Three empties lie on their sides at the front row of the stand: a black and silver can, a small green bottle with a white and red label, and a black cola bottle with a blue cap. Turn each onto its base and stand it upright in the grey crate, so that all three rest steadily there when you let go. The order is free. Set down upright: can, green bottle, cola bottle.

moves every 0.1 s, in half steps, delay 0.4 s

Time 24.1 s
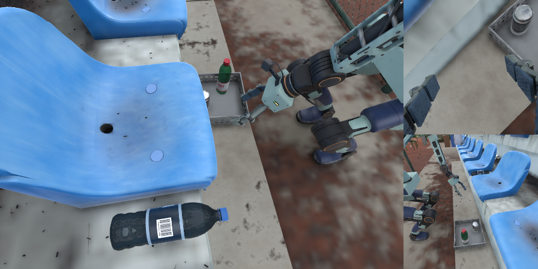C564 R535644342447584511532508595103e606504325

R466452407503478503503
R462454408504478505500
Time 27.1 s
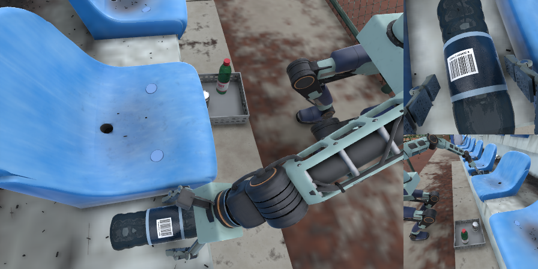C564 R485635258439579491484500599100e597547308

hold
R500498500500500500485
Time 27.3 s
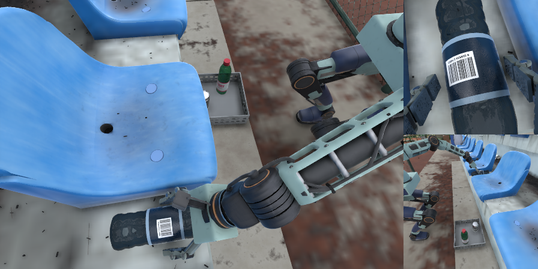C564 R484636259439579490484500599085e597548308

hold
R500500500
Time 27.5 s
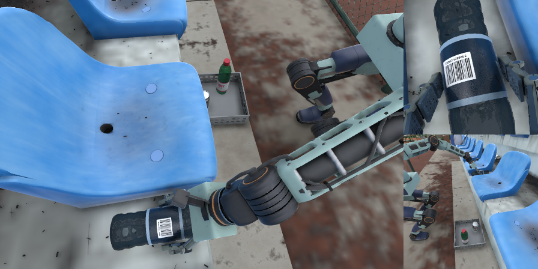C564 R484636259439579490484500599085e596547308

hold
hold
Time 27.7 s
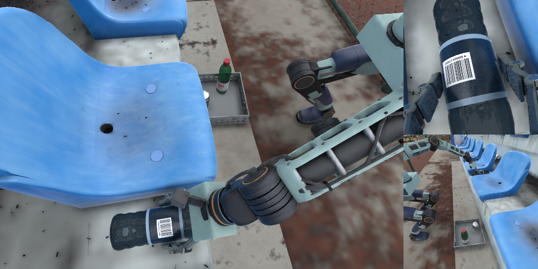C564 R484636259439579490484500599084e596547308

hold
R503488503
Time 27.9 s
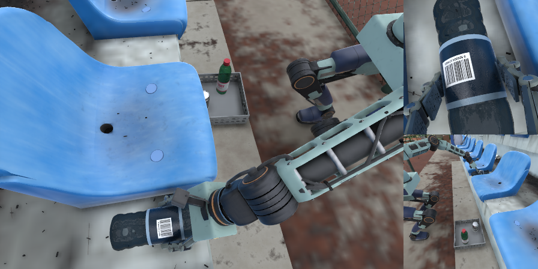C564 R484635259439579490484500599074e596547308

R507472505
R512450508502498499500
